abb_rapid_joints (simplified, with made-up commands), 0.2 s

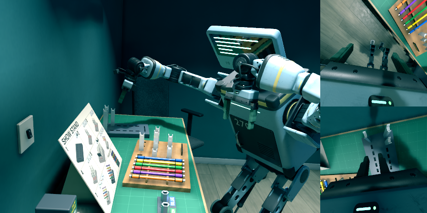R joints 146 76 -102 92 -98 87 -137, 535 -548 198, 31 -17 -93, -47 -88 0, 26. L joints 153 42 -88 115 122 -100 76, 398 169 289, 0 0 -100, 0 -100 0, 110. Torso joints 353. Base. Camera 1175 856 601, -52 -81 -27, -85 52 6
T_ROB_R: MoveAbsJ [146.2,76.2,-102.3,92.2,-97.9,86.9,-136.9], v10, fine, tool0;
T_ROB_R: g_MoveTo 26.3;
T_ROB_L: MoveAbsJ [152.7,42.1,-88.3,114.5,121.5,-100.5,75.9], v10, fine, tool0;
T_ROB_L: g_MoveTo 110.0;
Set_torso [353.3];
Set_base [0.0,0.0,0.0];

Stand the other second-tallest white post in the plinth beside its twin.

T_ROB_R: MoveAbsJ [149.1,73.8,-104.1,100.3,-96.7,90.0,-125.5], v300, fine, tool0;
T_ROB_L: MoveAbsJ [152.8,42.1,-88.2,114.5,121.6,-100.5,75.9], v10, fine, tool0;
Set_base [0.1,0.0,0.0];
